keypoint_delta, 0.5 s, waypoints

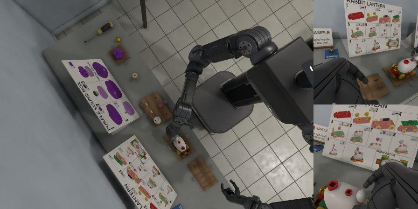R 113 1192 -78, 30 85 -43, -83 1 -56, 23, tips 13 15 105, 13 64 106, 5 36 62, -9 34 55, -18 33 49. L 360 1131 -303, -21 65 73, 88 -20 44, 21, tips 13 -16 105, 13 -63 106, 5 -36 62, -9 -34 55, -18 -33 50. Base. Camera 2058, 1 100 9, 100 -1 0

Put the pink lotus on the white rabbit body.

R489481521t500500500m500500500r500500501l500500500 L500500500t500500500i500501500m500500500l500500500 B500500500
